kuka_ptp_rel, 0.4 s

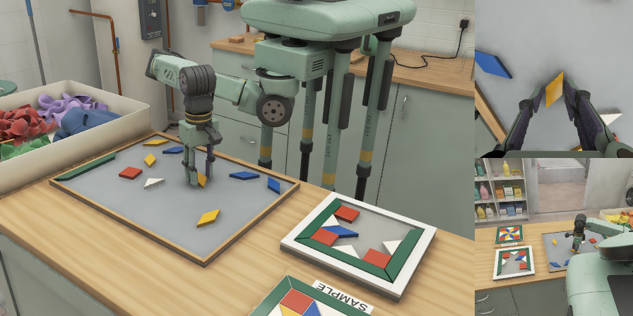R joints 56 105 -70 124 -66 98 -10, 582 64 32, 0 0 -100, 99 -13 0, 40. Torso joints 574. Base. Camera 1187 822 576, -62 -64 -46, -72 69 1

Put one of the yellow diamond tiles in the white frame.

PTP_REL {A1 -0.03, A2 -0.02, A3 -0.09, A4 0.02, A5 0.00, A6 0.01, A7 0.00}
GRIP(26.2)
